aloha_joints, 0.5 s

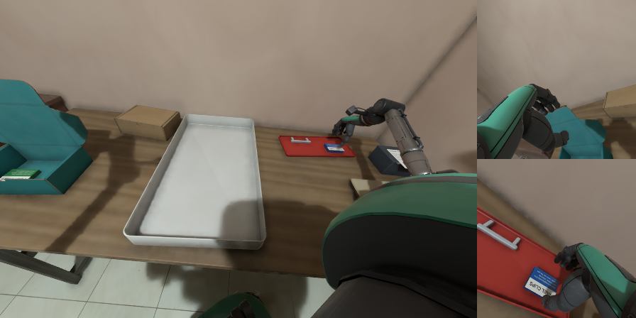R joints 11 66 31 57 59 -65 -13, 399 -779 891, 1 0 -100, 85 -53 0, 64, tips 15 8 124, 21 87 125, 4 87 125, -12 87 122, -26 85 110. L joints 61 26 -17 111 22 -81 21, 630 181 1168, 58 -5 -81, -81 9 -58, 45, tips 15 -17 124, 21 -77 125, 4 -77 125, -13 -78 121, -28 -79 109. Torso joints 224. Base. Head -31 35. Camera 140 -47 1279, 60 -42 -68, -52 -85 8
[1.068, 0.453, -0.303, 1.936, 0.388, -1.413, 0.366, 0.47, 0.015, -0.017, 0.124, 0.021, -0.077, 0.125, 0.004, -0.077, 0.125, -0.013, -0.078, 0.121, -0.028, -0.079, 0.109, 0.191, 1.155, 0.546, 0.988, 1.031, -1.140, -0.225, 0.67, 0.015, 0.008, 0.124, 0.021, 0.087, 0.125, 0.004, 0.087, 0.125, -0.012, 0.087, 0.122, -0.026, 0.085, 0.110, 0.224, 0.000, 0.000, 0.000, -0.549, 0.620]

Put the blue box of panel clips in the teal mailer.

[1.069, 0.452, -0.304, 1.936, 0.387, -1.413, 0.366, 0.47, 0.015, -0.017, 0.124, 0.021, -0.077, 0.125, 0.004, -0.077, 0.125, -0.013, -0.077, 0.121, -0.028, -0.078, 0.110, 0.179, 1.129, 0.545, 0.989, 1.024, -1.115, -0.233, 0.65, 0.015, 0.008, 0.124, 0.021, 0.086, 0.125, 0.004, 0.086, 0.125, -0.012, 0.086, 0.122, -0.027, 0.088, 0.109, 0.224, 0.000, 0.000, 0.000, -0.549, 0.619]
